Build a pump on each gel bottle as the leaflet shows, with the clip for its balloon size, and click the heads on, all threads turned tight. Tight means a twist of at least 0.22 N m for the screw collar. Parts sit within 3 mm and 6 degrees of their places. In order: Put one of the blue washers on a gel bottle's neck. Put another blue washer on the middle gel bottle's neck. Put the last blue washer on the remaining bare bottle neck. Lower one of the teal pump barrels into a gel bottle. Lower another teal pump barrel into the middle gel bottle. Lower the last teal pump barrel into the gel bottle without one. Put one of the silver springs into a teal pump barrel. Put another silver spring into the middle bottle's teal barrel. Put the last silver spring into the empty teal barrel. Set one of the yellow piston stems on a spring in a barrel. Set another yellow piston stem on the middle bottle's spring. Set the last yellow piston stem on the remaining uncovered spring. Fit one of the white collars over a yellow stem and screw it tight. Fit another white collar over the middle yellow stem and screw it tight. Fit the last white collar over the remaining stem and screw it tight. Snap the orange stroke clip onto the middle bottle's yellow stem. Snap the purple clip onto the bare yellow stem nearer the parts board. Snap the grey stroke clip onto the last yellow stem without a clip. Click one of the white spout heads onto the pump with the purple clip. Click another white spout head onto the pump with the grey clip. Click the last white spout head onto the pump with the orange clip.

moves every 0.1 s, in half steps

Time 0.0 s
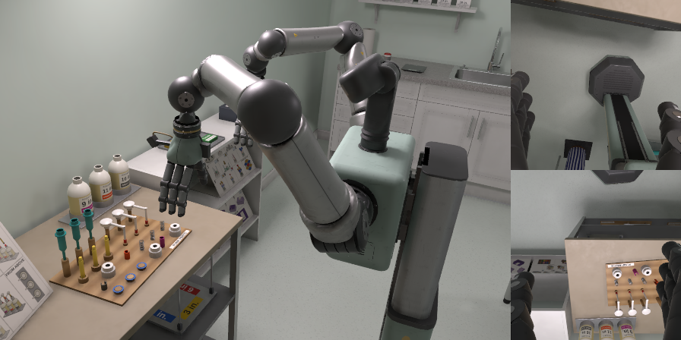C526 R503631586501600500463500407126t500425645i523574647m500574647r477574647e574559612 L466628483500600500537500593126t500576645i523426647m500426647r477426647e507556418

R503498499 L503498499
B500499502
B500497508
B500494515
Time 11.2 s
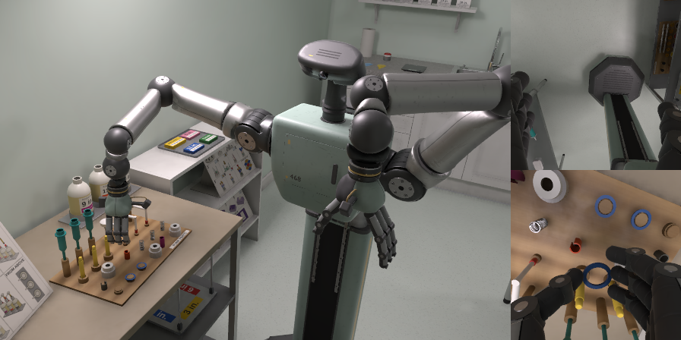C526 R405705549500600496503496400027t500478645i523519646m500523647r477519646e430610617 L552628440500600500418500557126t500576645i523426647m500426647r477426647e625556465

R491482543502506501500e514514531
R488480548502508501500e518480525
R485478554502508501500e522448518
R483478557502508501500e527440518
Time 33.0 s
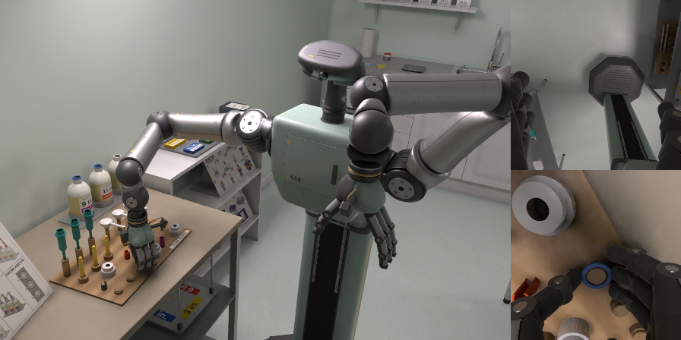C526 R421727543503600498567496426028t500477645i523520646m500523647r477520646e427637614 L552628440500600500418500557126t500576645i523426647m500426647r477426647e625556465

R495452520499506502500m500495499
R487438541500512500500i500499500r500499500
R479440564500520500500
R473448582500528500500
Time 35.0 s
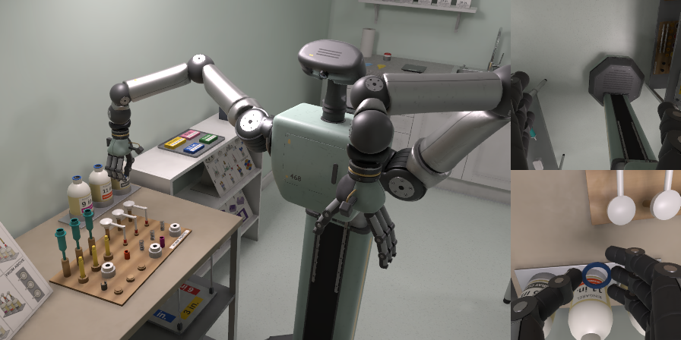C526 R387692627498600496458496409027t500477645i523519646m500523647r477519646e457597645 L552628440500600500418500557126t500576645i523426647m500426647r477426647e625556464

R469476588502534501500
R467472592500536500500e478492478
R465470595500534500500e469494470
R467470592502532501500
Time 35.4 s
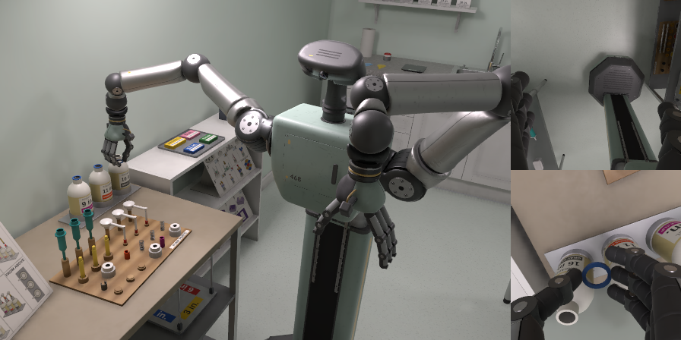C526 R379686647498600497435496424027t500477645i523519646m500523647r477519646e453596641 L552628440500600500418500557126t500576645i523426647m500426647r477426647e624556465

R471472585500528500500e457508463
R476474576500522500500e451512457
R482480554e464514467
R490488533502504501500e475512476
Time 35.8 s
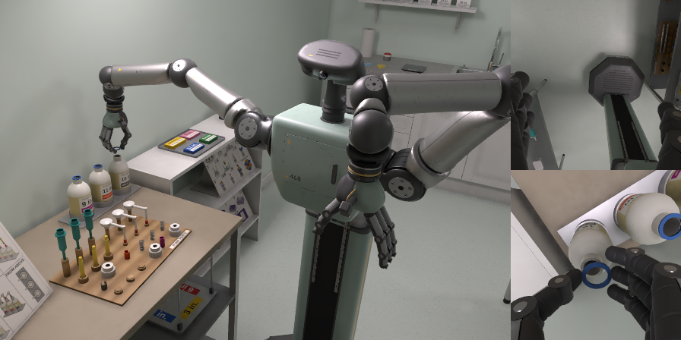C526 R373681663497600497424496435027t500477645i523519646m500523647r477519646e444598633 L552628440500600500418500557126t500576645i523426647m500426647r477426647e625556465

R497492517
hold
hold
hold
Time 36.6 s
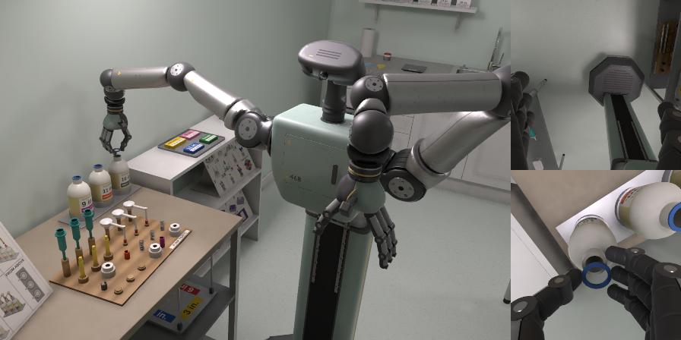C526 R372685666496600496424495435027t500477645i523519646m500523647r477519646e443601633 L552628440500600500418500557126t500576645i523426647m500426647r477426647e624556465

R503528502
R504518500
R503508499
hold
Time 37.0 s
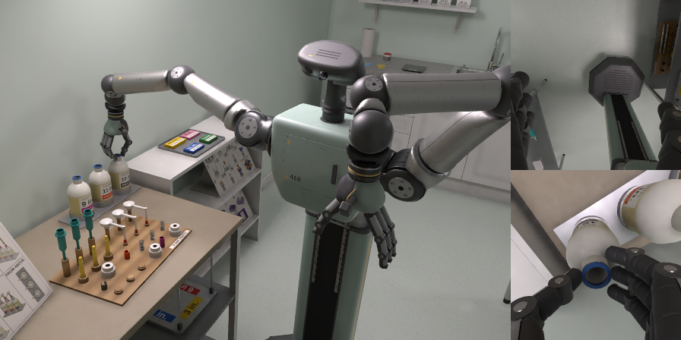C526 R372690666496600496424495436027t500477645i523519646m500522647r477519646e443604634 L552628440500600500418500557126t500576645i523426647m500426647r477426647e624556465

hold
hold
Rt500502500m500497500
Rt500501500m500500501
Rt500499500i500501500m500501500r500501500
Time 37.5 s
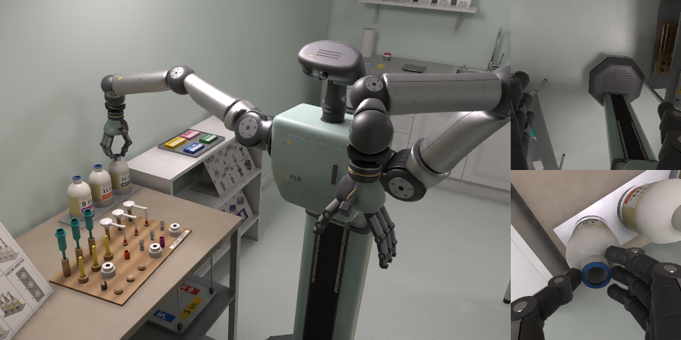C526 R372690666496600496424495435028t500477645i523519646m500523648r477519646e443604634 L552628440500600500418500557126t500576645i523426647m500426647r477426647e624556465

hold
Rt500499500i500502500m500501499r500502500
Rt500498500i500502500m500502500r500502500
R504498500t500494500i500506500m500505500r500506500
Rt500491500i500509500m500506500r500509500
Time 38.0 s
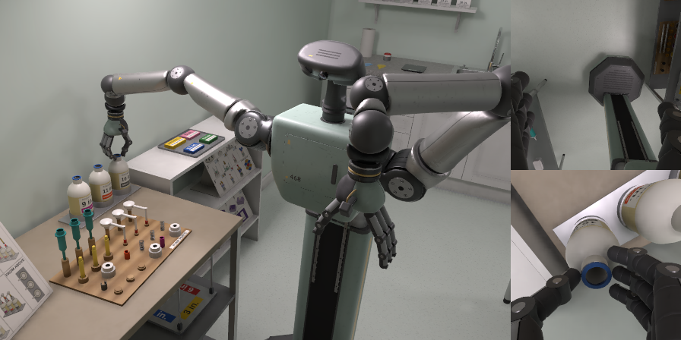C526 R372690666496600496424495435033t500474645i523521646m500525647r477522646e443604634 L552628440500600500418500557126t500576645i523426647m500426647r477426647e624556465

Rt500494499
Rt500497499
Rt500499500
hold
R503492499
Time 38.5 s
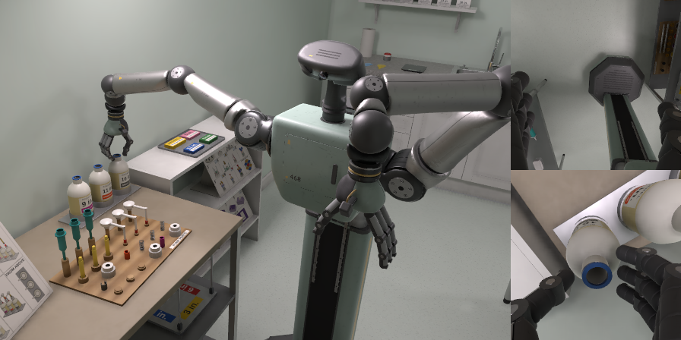C526 R372690666496600496424495435044t500468645i523529646m500530647r477529646e443604634 L552628440500600500418500557126t500576645i523426647m500426647r477426647e624556465

R503480499503500499500t500501500
R504470493
R504468477501500498500
R502470453t500503500i500497500m500496499r500497500
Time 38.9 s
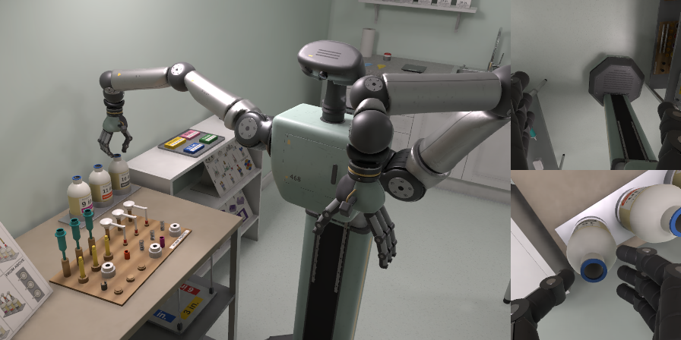C526 R372686664497600498424496435044t500469645i523529646m500530647r477529646e443600633 L552628440500600500418500557126t500576645i523426647m500426647r477426647e624556465

R501478424500498500500t500502500i500499500m500498500r500499500
R499484402t500504499i500498500m500497499r500498500
R501488396500498500500t500502500i500498500m500498500r500498500e511472497
R500492393t500502500i500499500r500499500e503474490
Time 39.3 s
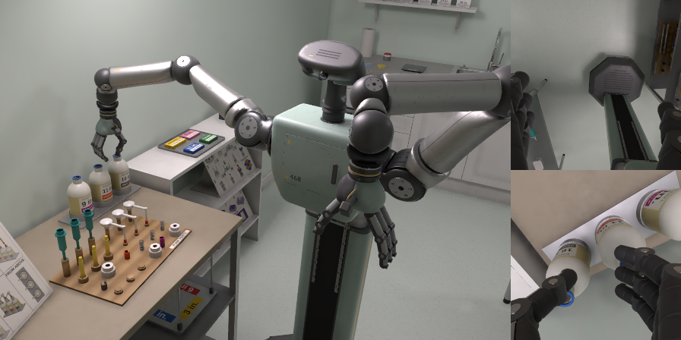C526 R371682644497600498425497434038t500472644i523527646m500527646r477527646e447594634 L552628440500600500418500557126t500576645i523426647m500426647r477426647e624556465

R500494393t500500501e495488488
R499494395500498500500t500501500i500499500r500499500e491486481
R499496395e486488476
R498496392497498501500
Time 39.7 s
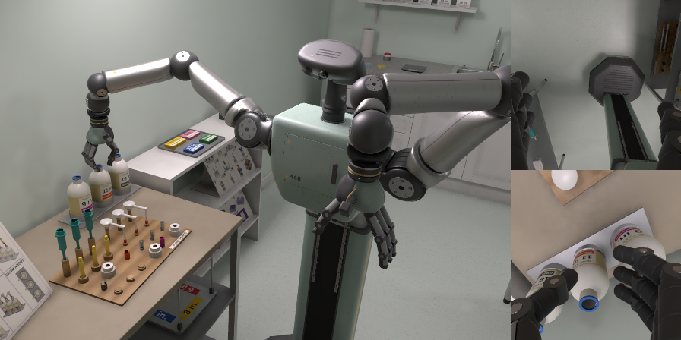C526 R371681620497600499425497434036t500472645i523526646m500526646r477526646e445591630 L552628440500600500418500557126t500576645i523426647m500426647r477426647e625556465

R498496392497498501500e478498471
R498494392e477490461
R500494393500498500500e474494457
R499496395
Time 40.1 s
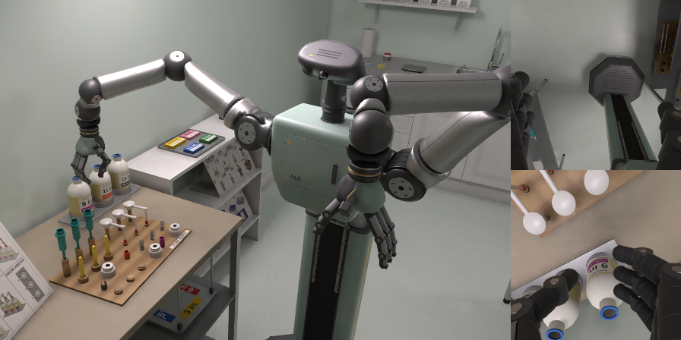C526 R370681596497600499426497433036t500472645i523526646m500526646r477526646e440589622 L552628440500600500418500557126t500576645i523426647m500426647r477426647e625556465

R499496395497498501500
R499496395497498501500
R498494392
R497494394500498500500
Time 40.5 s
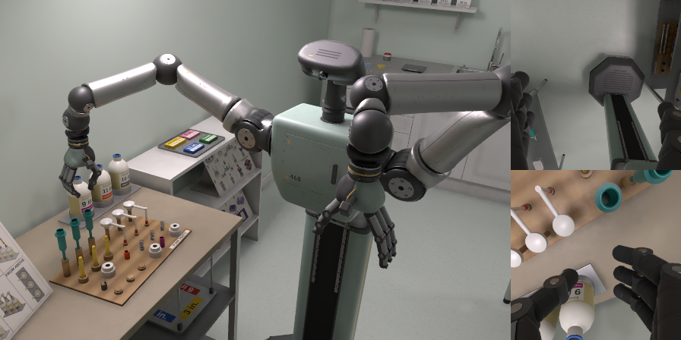C526 R369680573497600498427497432036t500473645i523526646m500526646r477526646e434590610 L552628440500600500418500557126t500576645i523426647m500426647r477426647e625556465

R496496391
R498498392497498501500
R497498394
R497500398497498501500
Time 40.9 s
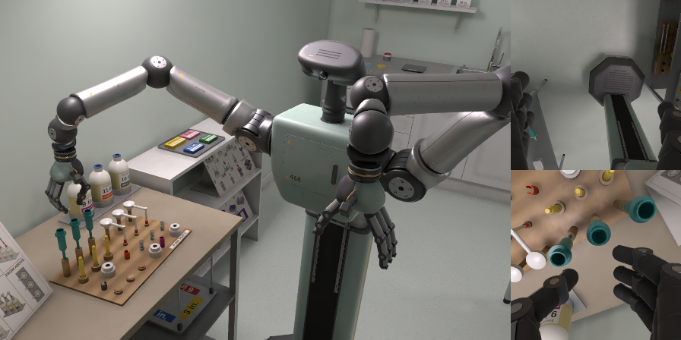C526 R367680549498600498428497431036t500473645i523526646m500526646r477526646e430587592 L552628439500600500418500557126t500576645i523426647m500426647r477426647e625556465

R499504407
R500506426
R501506452
R503504476
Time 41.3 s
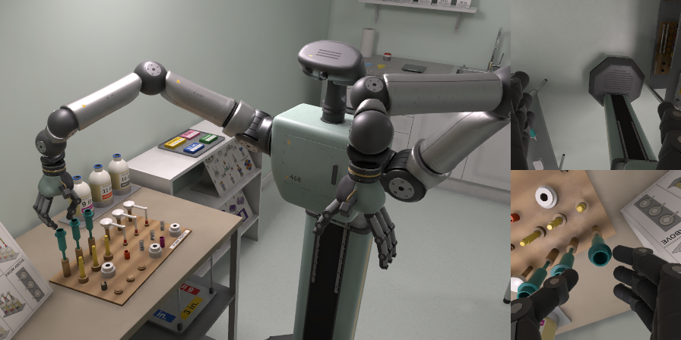C526 R367682532498600498428497430036t500473645i523526646m500526646r477526646e428588578 L552628439500600500418500557126t500576645i523426647m500426647r477426647e625556465

R504500493
R503498499500498500500
hold
hold
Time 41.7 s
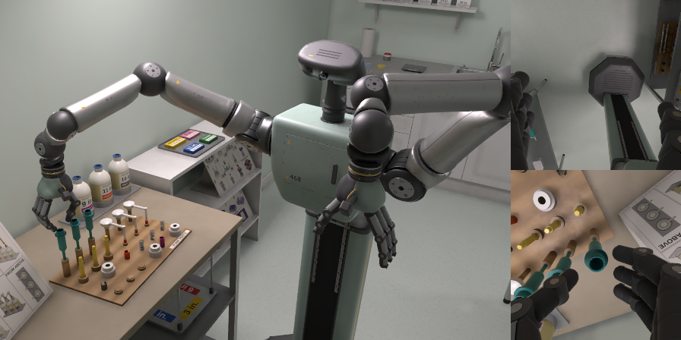C526 R367683531498600498429497430036t500473645i523526646m500526646r477526646e428588577 L552628440500600500418500557126t500576645i523426647m500426647r477426647e625556465

R502506501
R502516501499502502500
R502520501
R502520501t500501500i500499500m500499500r500499500
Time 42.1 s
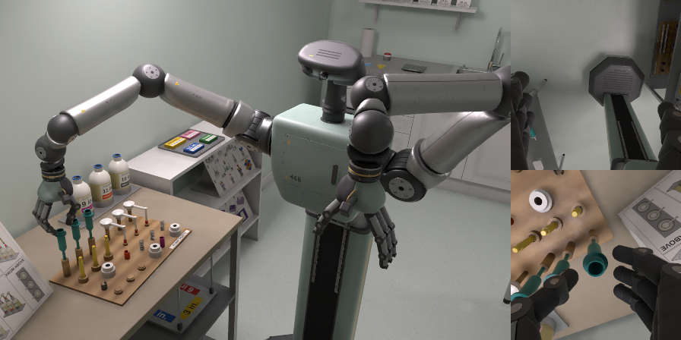C526 R366686531497600498428496430036t500473645i523526646m500526646r477526646e427590577 L552628440500600500418500557126t500576645i523426647m500426647r477426647e625556465

R502520501t500505500i500496500m500495500r500496500
R502516501t500508500i500492500m500492500r500492500
R503506499t500502500i500501500m500500501r500501500
R504500500t500504499i500499500m500498500r500499500
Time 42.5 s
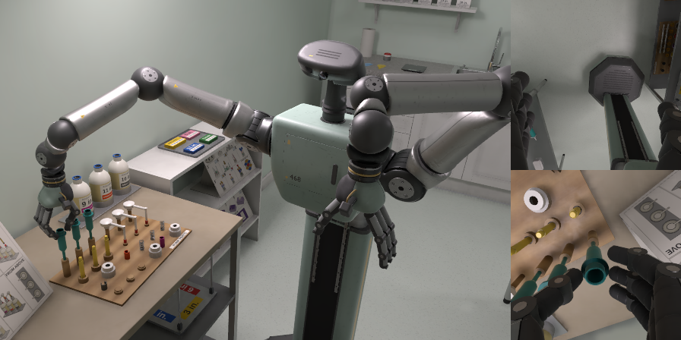C526 R366690531497600498428496430025t500478645i523521646m500521647r477521646e426592577 L552628440500600500418500557126t500576645i523426647m500426647r477426647e625556465

R503498502t500501500i500499500r500499500
Rt500504500i500496500m500494499r500496500
Ri500496501m500495500r500496501
Rt500504500i500496500m500496500r500496500
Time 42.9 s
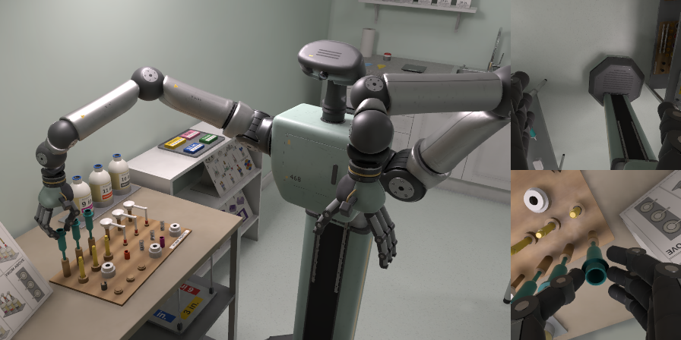C526 R366690531497600498428496430020t500480644i523519647m500518646r477519647e426592577 L552628440500600500418500557126t500576645i523426647m500426647r477426647e625556465

Rt500501500i500500499m500500499r500500499
Rt500503499i500499499m500498499r500499499
Rt500505498i500499499m500497499r500499499
hold
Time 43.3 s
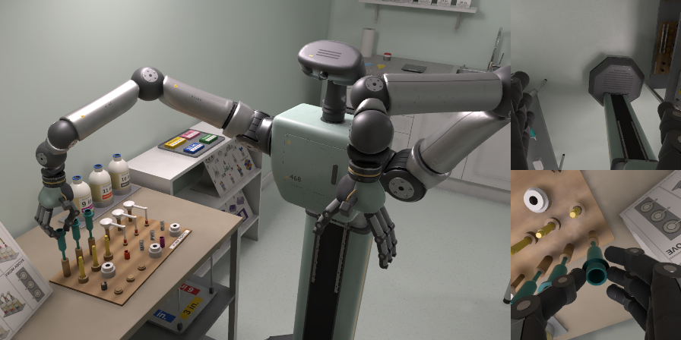C526 R366690531497600498428496430019t500482644i523518646m500518646r477518646e426592577 L552628440500600500418500557126t500576645i523426647m500426647r477426647e625556465

Ri500498500m500496499r500498500
R504496500m500495499
R504486500498500499500
R503472502
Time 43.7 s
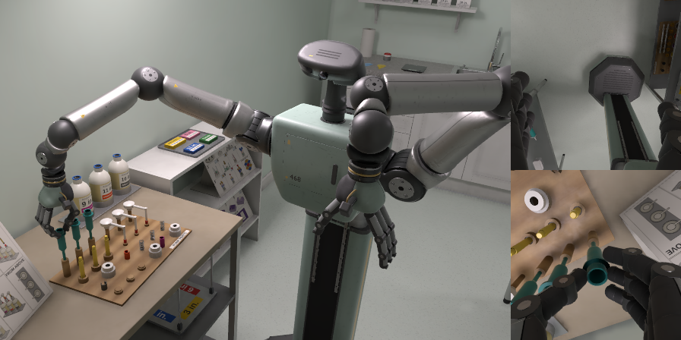C526 R366689531497600497428496430018t500483644i523516646m500518647r477516646e426592578 L552628440500600500418500557126t500576645i523426647m500426647r477426647e625556465

R503448502
R503426499i500499500m500494498r500499500
R503416502
R500416507
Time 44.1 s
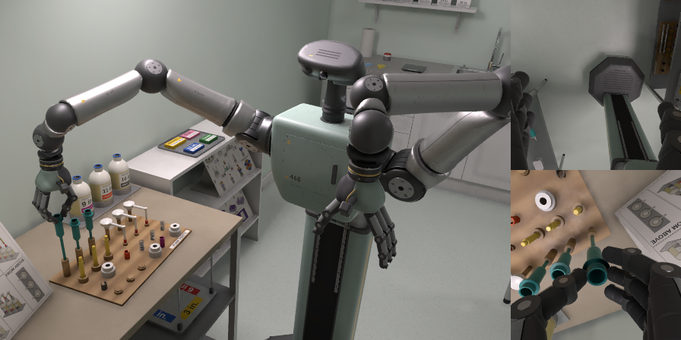C526 R366675531497600497428496431018t500483644i523515646m500518646r477515646e429585578 L552628440500600500418500557126t500576645i523426647m500426647r477426647e625556465

R492424530t500504499
R482434554
R477446575
R477456586
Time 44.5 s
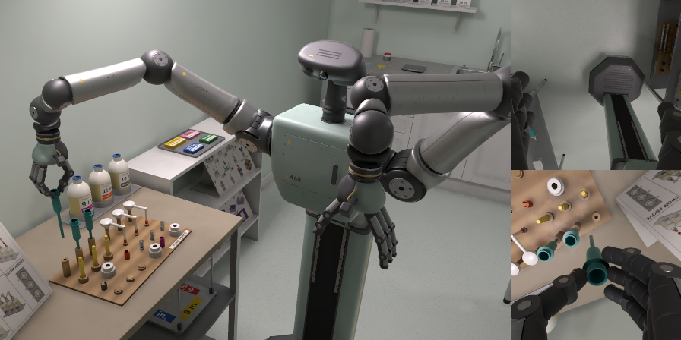C526 R362660541497600497428496431017t500483644i523515646m500518646r477515646e433580579 L552628439500600500418500557126t500576645i523426647m500426647r477426647e625556465

R479464595
R482468598
R486472599
R489474598
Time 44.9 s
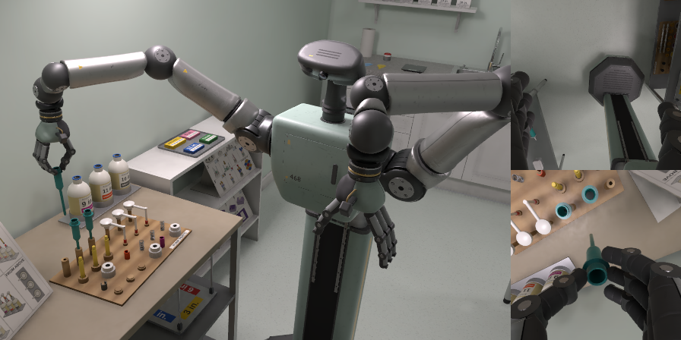C526 R357654563498600496428496430017t500483644i523515646m500518646r477515646e434578586 L552628440500600500418500557126t500576645i523426647m500426647r477426647e625556465

R491476599e507492516
R492476600e506492513
R494476601e503498511
R493478603
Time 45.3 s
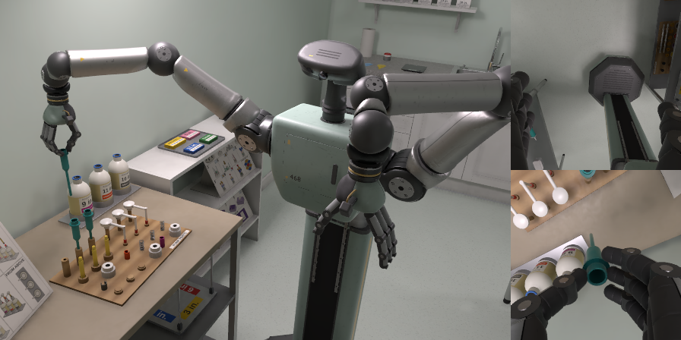C526 R355649585498600496428496431017t500483644i523515646m500518646r477515646e436577591 L552628440500600500418500557126t500576645i523426647m500426647r477426647e625556465

R490480601
R489482598
R489486591
R489488582
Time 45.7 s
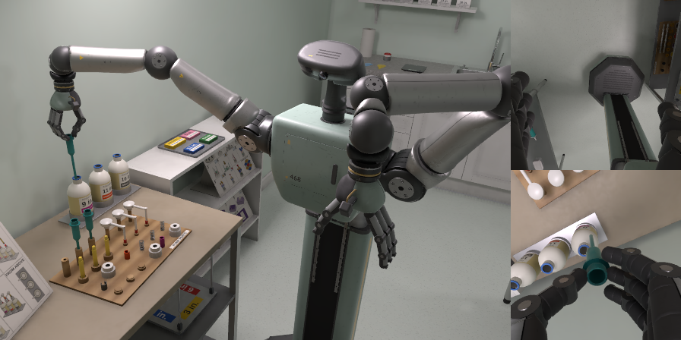C526 R352645606498600496428496430017t500483644i523515646m500518646r477515646e433581592 L552628440500600500418500557126t500576645i523426647m500426647r477426647e625556465

R492496560
R497502537
R500502516502498501500
hold
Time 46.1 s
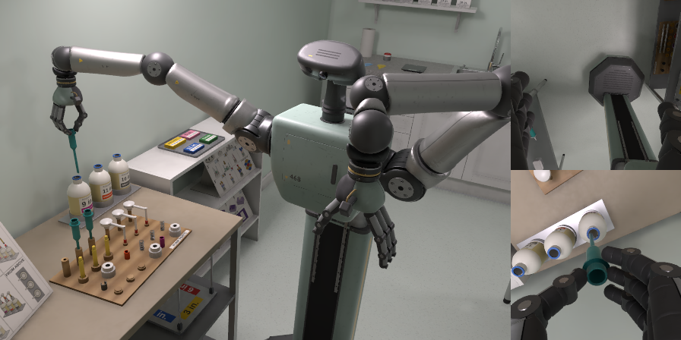C526 R350645616498600497429496430017t500483644i523515646m500518646r477515646e431585594 L552628440500600500418500557126t500576645i523426647m500426647r477426647e625556465

hold
hold
R503502502496500502500
R502508501494500503500
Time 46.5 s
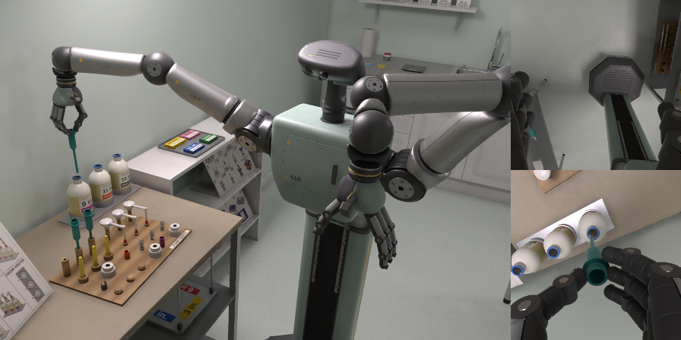C526 R350645615497600496429495430017t500483644i523515646m500518646r477515646e431585594 L552628439500600500418500557126t500576645i523426647m500426647r477426647e625556465

R502514501495502501500
R502516501
R503524499
R504534500
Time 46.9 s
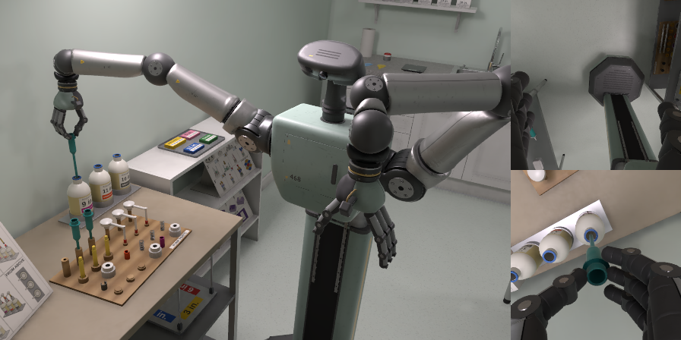C526 R349650616497600494428494431017t500483644i523515646m500518646r477515646e431586597 L552628440500600500418500557126t500576645i523426647m500426647r477426647e625556465

R504552500
R504570500
R506574501
R504568500
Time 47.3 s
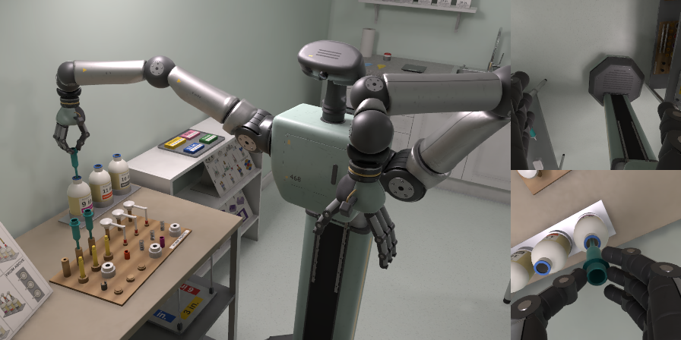C526 R350665616497600494428494431017t500483644i523515646m500518646r477515646e431590603 L552628440500600500418500557126t500576645i523426647m500426647r477426647e625556465

R504550500
R504536500
R503526499
R504526500
